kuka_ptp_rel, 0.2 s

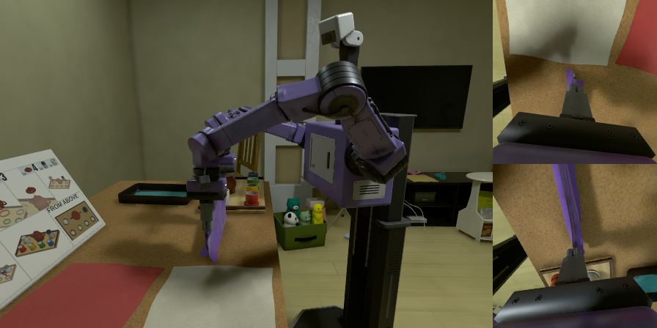R joints 109 10 81 82 -37 -108 -151, 486 29 125, -1 -3 -100, 97 -25 0, 2. L joints 137 27 33 95 -30 -78 -45, 537 221 95, 2 9 -100, 97 -26 0, 2. Torso joints 676. Base. Camera 547 900 410, -16 -96 -22, -99 17 -1

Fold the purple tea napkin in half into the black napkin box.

R: PTP_REL {A1 0.15, A2 -0.57, A3 -0.26, A4 -0.61, A5 0.38, A6 -0.66, A7 0.58}
R: GRIP(2.4)
L: PTP_REL {A1 -0.29, A2 0.17, A3 0.14, A4 -0.25, A5 0.12, A6 0.07, A7 -0.44}
L: GRIP(2.1)
